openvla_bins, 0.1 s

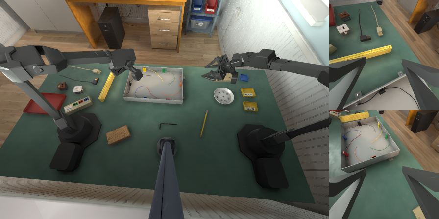R 225 -208 674, -68 4 74, 39 -83 41, 66. L -269 -238 694, -60 -2 80, 51 -78 36, 66. Camera 647, 0 -44 -90

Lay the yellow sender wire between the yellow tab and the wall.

done
